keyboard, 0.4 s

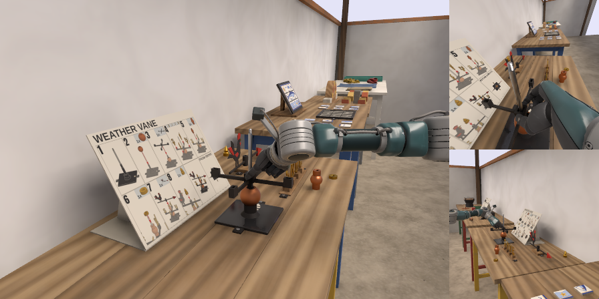R 65 299 793, -60 74 32, 45 -2 89, 9, tips 16 31 124, 15 64 125, 6 45 63, -10 43 56, -22 42 51. Base. Camera 429, -1 28 96, 100 2 0

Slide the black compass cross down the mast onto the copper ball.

> f14 s1 x9
